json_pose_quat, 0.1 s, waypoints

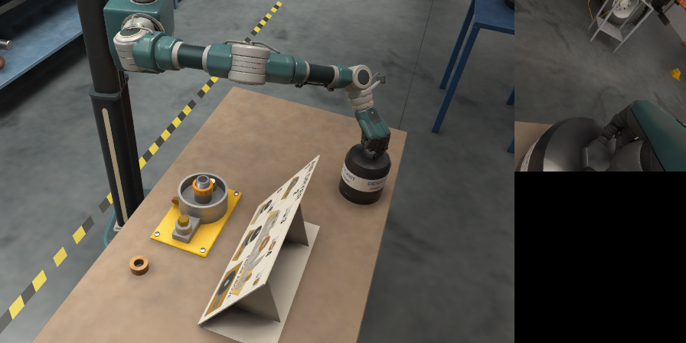R 755 -241 165, 0 -1 -100, 68 -73 0, 17, tips 15 24 124, 15 68 125, 6 44 64, -10 41 58, -21 41 52. Base. Camera 436 -1331 1053, -1 73 -68, 100 6 6
{"arm": {"position": [0.755, -0.241, 0.165], "rotation": [0.004, 0.931, 0.365, -0.004], "gripper": 0.017, "thumb": [0.015, 0.024, 0.124], "index": [0.015, 0.068, 0.125], "middle": [0.006, 0.044, 0.064], "ring": [-0.010, 0.041, 0.058], "little": [-0.021, 0.041, 0.052]}, "base": [0.000, 0.000, 0.000]}

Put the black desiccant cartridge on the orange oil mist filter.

{"arm": {"position": [0.756, -0.240, 0.171], "rotation": [-0.001, 0.933, 0.361, -0.003], "gripper": 0.002, "thumb": [0.020, 0.064, 0.107], "index": [0.023, 0.027, 0.105], "middle": [0.006, 0.045, 0.063], "ring": [-0.010, 0.041, 0.057]}}
